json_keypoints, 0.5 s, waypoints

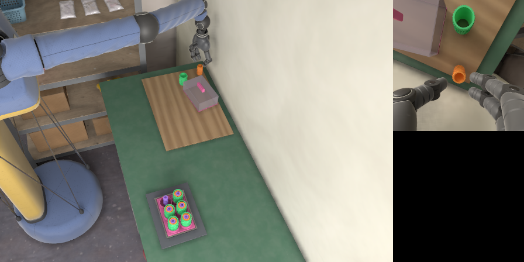R 999 67 970, 3 0 -100, -32 95 -1, 40, tips 0 -32 176, 15 30 178, -15 31 178. Camera 334 -1280 2363, 26 53 -81, 92 -38 5
{"arm": {"points": [994.4, 67.1, 1089.5, 1008.0, 38.9, 969.9, 989.1, 95.6, 969.3], "thumb": [0.0, -31.9, 176.5], "index": [15.2, 30.4, 178.1], "middle": [-15.2, 30.5, 177.9]}}

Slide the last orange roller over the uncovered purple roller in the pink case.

{"arm": {"points": [995.4, 66.8, 1059.1, 1007.5, 43.1, 939.5, 991.6, 90.8, 939.0], "thumb": [0.0, -27.2, 175.9], "index": [15.2, 26.5, 177.5], "middle": [-15.2, 26.9, 177.5]}}
